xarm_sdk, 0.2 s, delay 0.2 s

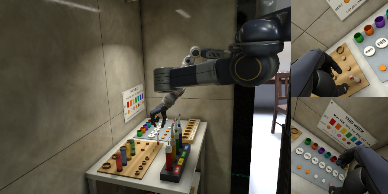R 441 -420 305, 0 0 -100, 100 -1 0, 50, tips 15 15 124, 23 79 125, 7 79 125, -10 40 66, -21 39 60. L 498 -187 128, -1 1 -100, -100 0 1, 13, tips 15 -27 124, 15 -67 125, 6 -44 74, -10 -40 66, -21 -39 59. Base. Camera 154 843 545, 36 -90 -23, -93 -36 -6
right.set_servo_cartesian([440.6, -419.5, 304.7, -180.0, -0.2, 89.2])
right.set_gripper_position(439)
right.move_thumb(14.7, 14.6, 124.4)
right.move_index(23.5, 79.4, 125.2)
right.move_middle(6.6, 79.1, 125.4)
right.move_ring(-10.0, 40.2, 66.0)
right.move_little(-21.1, 38.9, 59.6)
left.set_servo_cartesian([497.5, -187.5, 127.6, 179.5, 0.3, -89.8])
left.set_gripper_position(117)
left.move_thumb(15.2, -26.9, 124.5)
left.move_index(15.0, -66.7, 125.2)
left.move_middle(6.4, -43.6, 74.3)
left.move_ring(-9.8, -40.2, 65.7)
left.move_little(-21.2, -38.9, 59.1)
base.move(0.0, 0.0, 0.0)

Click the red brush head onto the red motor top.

right.set_servo_cartesian([440.9, -419.6, 304.3, -179.9, -0.2, 89.2])
right.set_gripper_position(441)
right.move_thumb(14.8, 14.4, 124.4)
right.move_middle(6.6, 79.2, 125.3)
right.move_ring(-10.1, 40.3, 65.4)
right.move_little(-21.7, 39.6, 58.8)
left.set_servo_cartesian([507.1, -193.1, 98.6, 180.0, 0.2, -89.9])
left.set_gripper_position(114)
left.move_thumb(15.3, -26.8, 124.5)
left.move_index(14.8, -66.9, 125.2)
left.move_middle(6.3, -43.6, 73.9)
left.move_ring(-9.9, -40.5, 65.8)
left.move_little(-21.0, -39.0, 59.5)
base.move(0.1, 0.1, 0.0)
